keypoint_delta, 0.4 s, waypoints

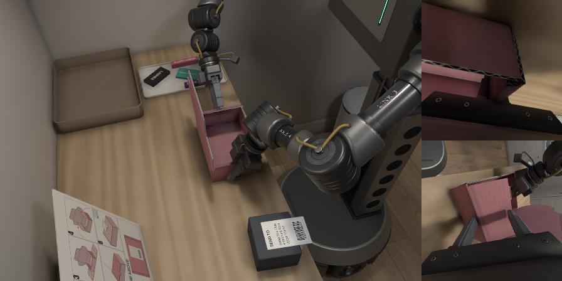R -2 864 896, 19 62 -76, 14 -78 -60, 68. L 32 949 681, -47 88 -10, 23 1 -97, 10. Camera 1770, -2 76 65, 100 3 0

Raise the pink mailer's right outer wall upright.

R498510507502490490499509506 L500504503498499501500499492
